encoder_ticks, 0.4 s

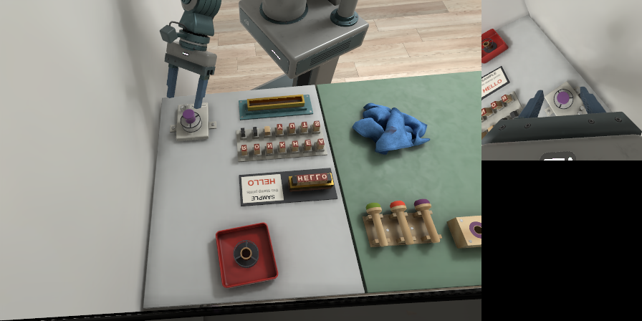R joints -38 18 -13 126 108 8 69, 525 250 123, 53 34 -78, 55 -84 0, 70. Torso joints 452. Base. Camera 600 735 660, -18 -43 -89, -87 49 -6
1612,2249,1897,3483,3275,2140,2829,70,452,0,0,2048

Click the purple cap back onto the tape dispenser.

1637,2203,1924,3482,2923,2127,3173,70,452,0,0,2048
